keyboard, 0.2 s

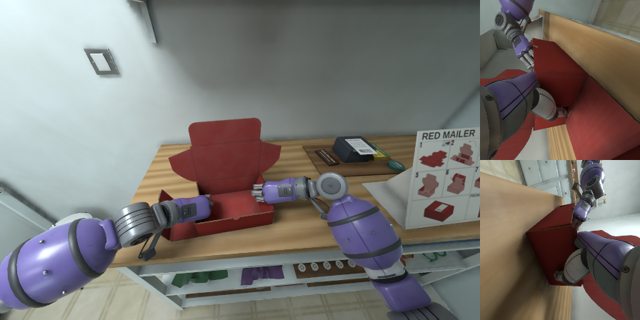R 82 449 351, -29 72 63, -95 -13 -28, 16, tips 13 35 123, 21 66 125, 4 65 124, -12 62 121. L -129 464 314, -8 70 71, -99 1 -13, 0, tips 15 -39 124, 21 -53 125, 4 -53 125, -12 -51 121. Base. Head -4 40. Camera 488, 0 64 77, 100 0 0

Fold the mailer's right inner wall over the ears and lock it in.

R> x15 thumb 1 1 0
